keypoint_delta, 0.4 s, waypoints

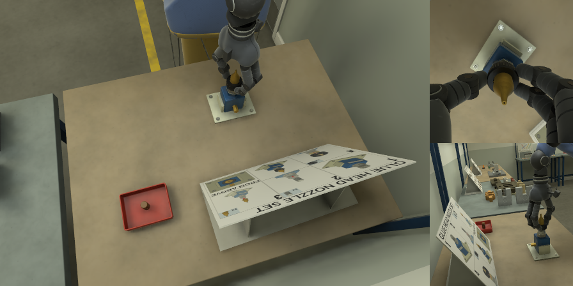R 70 624 452, 0 100 0, 73 -1 -68, 36, tips 0 -30 176, 15 29 178, -15 29 178. Camera 763, 2 92 38, 100 -2 0

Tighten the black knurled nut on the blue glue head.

R500500500493499503509499496t500495500i500505500m500505500
